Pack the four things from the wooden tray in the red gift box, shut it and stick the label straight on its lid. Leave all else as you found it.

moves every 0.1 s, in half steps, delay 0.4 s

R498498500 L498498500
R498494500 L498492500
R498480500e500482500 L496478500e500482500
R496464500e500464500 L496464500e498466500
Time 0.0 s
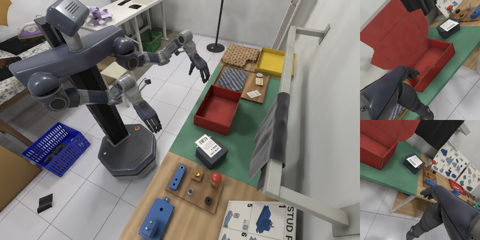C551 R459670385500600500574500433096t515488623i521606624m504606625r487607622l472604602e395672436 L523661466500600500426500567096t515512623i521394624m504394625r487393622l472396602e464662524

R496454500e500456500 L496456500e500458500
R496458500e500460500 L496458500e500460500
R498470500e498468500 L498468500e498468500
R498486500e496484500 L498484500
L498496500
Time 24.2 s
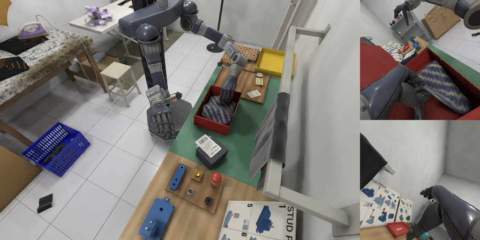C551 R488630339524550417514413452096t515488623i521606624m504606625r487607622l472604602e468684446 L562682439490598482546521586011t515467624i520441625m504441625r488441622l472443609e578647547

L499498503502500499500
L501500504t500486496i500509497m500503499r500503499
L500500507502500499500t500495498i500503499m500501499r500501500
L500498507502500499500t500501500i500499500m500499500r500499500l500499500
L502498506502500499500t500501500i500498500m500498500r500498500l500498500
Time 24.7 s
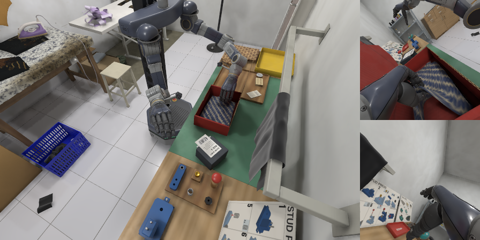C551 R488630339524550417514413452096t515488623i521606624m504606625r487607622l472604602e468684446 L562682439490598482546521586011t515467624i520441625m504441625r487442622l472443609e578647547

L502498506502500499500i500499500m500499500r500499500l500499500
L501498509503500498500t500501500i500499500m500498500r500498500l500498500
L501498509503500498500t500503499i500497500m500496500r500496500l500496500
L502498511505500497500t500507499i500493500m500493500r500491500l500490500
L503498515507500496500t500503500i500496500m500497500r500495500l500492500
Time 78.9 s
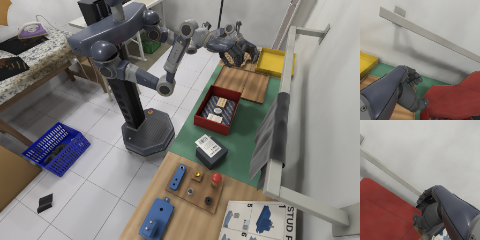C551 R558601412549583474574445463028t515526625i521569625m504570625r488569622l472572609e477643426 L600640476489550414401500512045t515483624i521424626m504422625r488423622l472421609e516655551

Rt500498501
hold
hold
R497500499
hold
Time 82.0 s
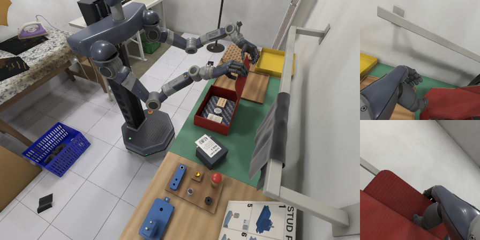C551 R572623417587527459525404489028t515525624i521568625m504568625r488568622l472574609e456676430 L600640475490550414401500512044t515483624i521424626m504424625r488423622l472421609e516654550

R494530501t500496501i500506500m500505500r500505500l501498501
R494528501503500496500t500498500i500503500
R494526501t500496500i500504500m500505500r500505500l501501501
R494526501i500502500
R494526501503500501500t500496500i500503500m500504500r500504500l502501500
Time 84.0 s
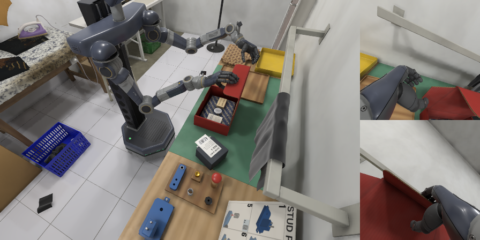C551 R563639420587528459526404488061t515510624i521586625m504586625r487585622l473587610e443686432 L600640475490550414401500512044t515483624i521424626m504424625r488423622l472421609e516654550

R450422484523496516500i500499500m500499500
R427446466532494511500i500502500m500502500r500501500
R421466455535492508500
R429482447537492507500i500502500
R441496437537492507500
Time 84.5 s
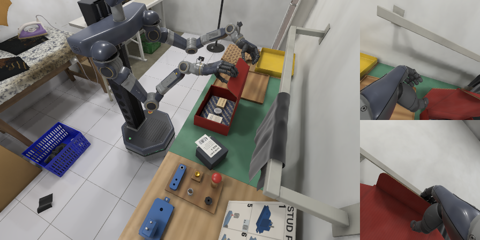C551 R558626421579550464544413477056t515510624i521581625m504581625r488583622l473586609e452681433 L600640475489550414401500512044t515483624i521424626m504424625r488423622l472421609e517654550

R451504430537492507500
R460512426537492507500
R464516424537492507500
R468520422537492507500
R470520423536494505500
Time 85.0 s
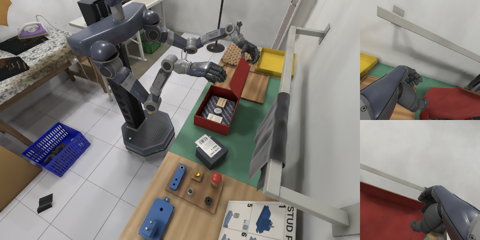C551 R540621408576564489553429454058t515510624i521583625m504583625r488584622l473586609e454678428 L600640475489550414401500512044t515483624i521424626m504424625r488423622l472421609e516654550

R475522423534494506500
R481522427535492508500t500502500i500499500r500499500l500498500
R493522433537492507500t501506500i500497500m500499500
R507526435536492505500t500503500m500497500r500497500l500497500
R523530441536494505500t500507500i500496500
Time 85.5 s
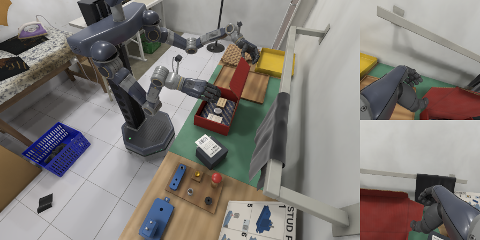C551 R532626388572567518561451437058t515510624i521583625m504583625r488584622l473586609e454675419 L600640475490550414401500512044t515483624i521424626m504424625r488423622l472421609e516654550

R536530445537494507500t500502500i500497500m500496500r500496500l500496500
R549532450535494508500t500505500i500497500m500499500r500497500
R556532456532494507500t501511498i500494499m500497499r500496500l500497500
R550526465527496505500t500501500i500498500m499499500
R536518474519498502500t500505499i500496500m500497500
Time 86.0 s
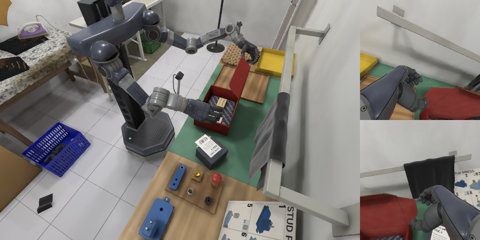C551 R534633371565561545569478430049t515516624i521579625m505580625r488581622l473583609e457669410 L600640475490550414401500512044t515483624i521424626m504424625r488423622l472421609e516654550

R518508487509500500500t499494501i500502501
R503502496m500499500
Ri500502500
R498500501500500500500t500498500
hold
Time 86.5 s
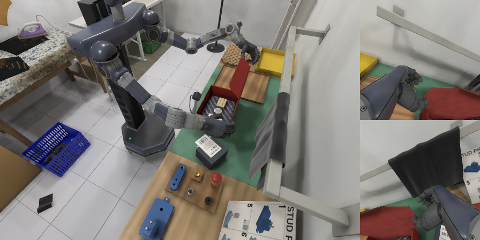C551 R546640362559550563573500432038t515522624i521574625m504577625r488577622l473579609e461658403 L600640475490550414401500512044t515483624i521424626m504424625r488423622l472421609e516654550

R498498501
hold
hold
R497498504
hold
hold
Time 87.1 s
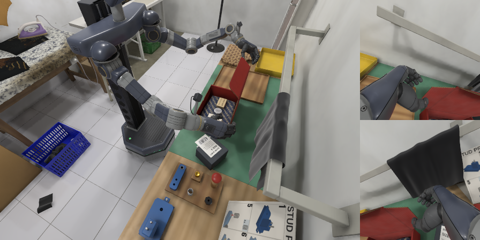C551 R547640362560550563573500431044t515517624i521576625m504576625r488577622l473579609e461657402 L600640475490550414401500512044t515483624i521424626m504424625r488423622l472421609e516654550

R499500503t500501500i500499500r500499500l500498500 L497498499t500499500i500501500m500501500r500501500l500501500
R504506509t500503500i500498500r500497500l500497500 L495504489t500497500i500502500r500503500l500503500
R511512519t501507499i500496499m500498500r500495500l500495500 L493512477499502498500t501492499i500504500m500502500r500505500l500506500
R515514522t500505500i500496500m500495500 L492516473t500499500i500502500
R517514521t500504500i500495500r500495500l500494500 L493514475t500496500i500503500m500502500r500505500l500505500
R515516522499500498500m500496500 L493512475t500499500i500504500m500503500r500503500
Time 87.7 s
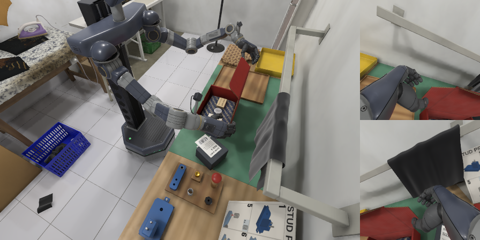C551 R547640363560550563573500431043t515518624i521576625m504576625r488576622l473578609e461658403 L600640475490550414401500512043t515482624i521424626m504424625r488424622l472421609e516654550

R515514522t500503500i500495500m500496500r500495500l500495500 L492514473499500498500t500496500i500505500m500505500r500505500l500505500
R515514522t500503500i500496500m500496500 L490514474t500496500i500505500m500505500r500504500
R514514520t500504500i500495500m500496500r500495500l500496500 L491512476i500506500m500505500r500505500l500505500
R512510516t500504500i500496500m500496500l500496500 L493510481t500496500i500505500m500505500r500504500e500502496
R508506512499500498500t500504500i500495500m500496500r500495500l500496500 L496508486t500496500i500506500m500505500r500505500l501505500e501500497
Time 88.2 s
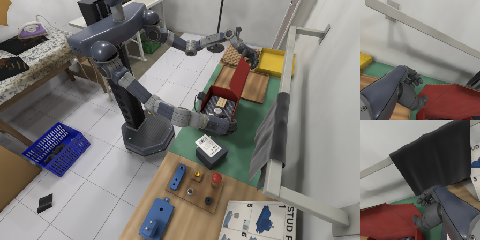C551 R552644368560550563573499432031t515524624i521569625m504571625r488569622l473571609e462661407 L598644467489550414401501513033t515477624i521430626m504428625r488430622l472429609e516657547

R503504507t500504500i500496500m500496500r500496500l500496500 L497502493t500496500m500505500r500504500e500500496
R503502505t500504500i500495500m500496500r500495500l500496500 L497502493t500496500i500506500m500505500r500505500l500505500e499500494
R501504506t500504500i500496500m500496500r500496500l500496500 L497502493t500496500i500504500m500505500r500499500l500504500e500500496
R501504506t500504500i500495500m500496500r500494500l500496500 L496502495500498500500t500496500i500506500m500505500l500505500
R497502508501506502500t500504500i500495500m500495500r500499500l500496500 L492500497500494500500t499496500i500506500m500505500r500498500l500505500
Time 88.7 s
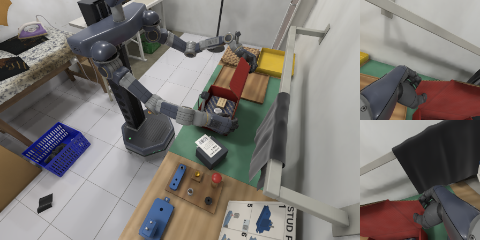C551 R555647373560550563573498432019t515530624i521562625m504564625r488563622l473565609e462663410 L597647462490550414401501513019t515471624i521438626m504436625r488438622l472436609e515659545

R492500511501512502500t500504500i500495500m500495500l500496500 L487500500500490500500t499496500i500506500m500505500l500505500
R484498517501520502500t500504500i500494500m500495500l500496500 L475500503501482502500t500495500m500505500l500505500
R475498523501526502500t500499500m500495500l500496500 L467500505501472502500t500495500i500503499m500500499
R474498530500532500500t500501500i500498499m500499500r500498499l500495500 L461498501500466500500t500499500i500504499m500502499l500504500
R477500535499536498500t501507498i500497498m500499499r500497499l500495500 L456498496500464500500t501494498i500506498m500504498r500501500l500505500
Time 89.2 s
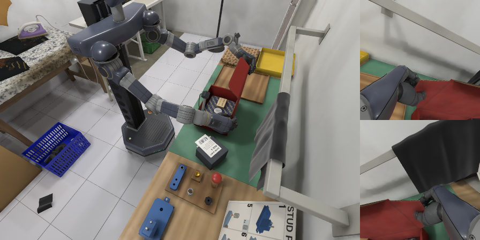C551 R556649374562550561571499429006t515535624i521555626m504558625r488558622l473558609e462664411 L596648460492550414400501510005t515465624i521446626m504443626r488438622l472443609e515660545

R480500536499536498500t502515495i499495497m500499498 L457500489499464498500t503488495i499509496m500507497r500503499
R483500539501536497500t503518494i499494497m500497498r500497499 L459500484499464498500t504484494i499510496
R491502542501536497500 L458502478497464499500t505486495r500503499
R496502544499536498500t504514495i500493496m500496498r500497499 L460502472496464497500t505488496i499511496m500507497
R502500546498536496500i500492496 L463500469496466497500t505490497i498513495m501508497e494508454
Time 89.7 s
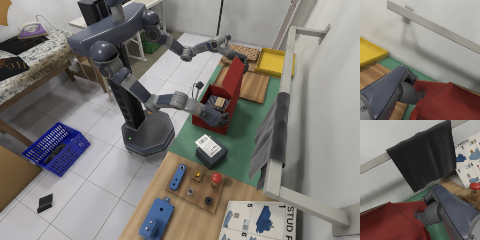C551 R550649379576550541548499412002t514536624i521550625m504555625r488559622l472551609e457674422 L589648462517550415402501481000t513462624i521449626m504444626r488437622l472450609e508668546

R505502548498534496500i499491496m501495498l500504502 L465500463497466499500i497515494e501498451
R511502550498534496500 L468502460499466498500t505492497i497514495m501509496l500497501e504494443
R515502550498532496500t502509496i499489495m501493497r500498499 L469502457498468496500e507490439
R515502546498526496500t502508497i500487495l500507503 L471502458499474498500t503493497
R516500539498520496500i500486494m500492496 L476502463499480498500t501494498l501494502
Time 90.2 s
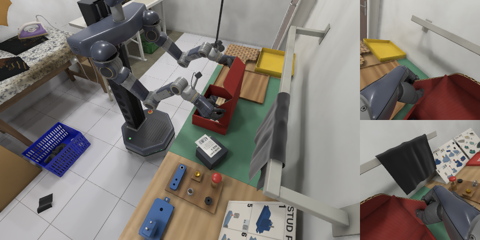C551 R547649386587548511513499401000t515541623i521553626m504556625r487558622l472546607e452681436 L582649459547548426415501447000t514457623i522445627m504443626r488440621l472454608e504675537

R513500527499510498500l501508503 L485502474499490498500t500494498m500508497l501496501
Rt499510496i498486494m500499499l502500500 Lt498491497i499517494m500504498l501500500
Rt499510497m500499500
R504498509i498484494 Lt498490496
R502500510499496498500 L491504491502504499500
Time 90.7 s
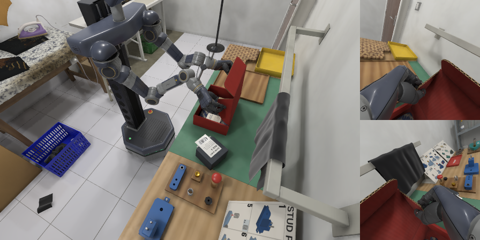C551 R549650394588546486485499401000t517540623i522557627m504553624r487556621l471551610e452680445 L577649453567545441434501425000t518459623i521443627m504446625r488440621l472451609e505672523

R489510514497496493500 L480512496498504492500
R476520520493496486500 L468522502493504486500
R468528522489494481500t499508497i499484494m500497499 L461532507491508482500t498492497i500518494
R468534522488492479500 L460538510492510479500
R467540520488490479500 L463544511492512479500
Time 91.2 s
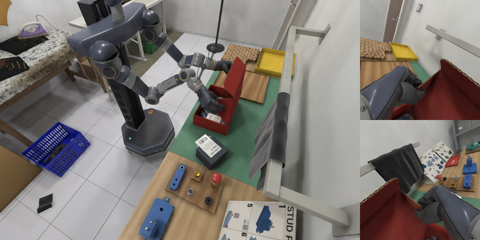C551 R549650394588544485484498401000t517541623i521557627m504554625r487556621l473550609e452680446 L577649453568544442434502425000t517459623i520443627m504446625r488440621l472451609e505672523

R468544517488486479500 L467546509493514477500
R472546511486484480500 L471548509495518476500t497490497m500501500e417542550
R474548506485482483500 L476550509496520478500
R478546506487484486500 L479546508498518481500
R483540506490486489500t498508497 L484540503499516485500
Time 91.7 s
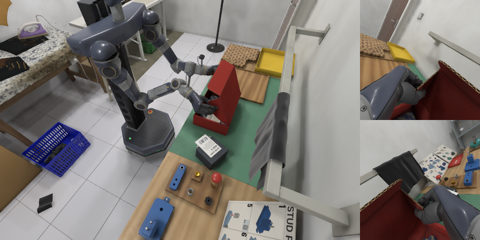C551 R540657398596525486488490401000t516541623i520558627m504554625r487556621l473550609e433691445 L568657458572525436432509427000t517461624i522444627m504447624r488440621l472451609e491685532

R491526504495490494500 L489526496
hold
L496508491503504501500
R502506504
hold
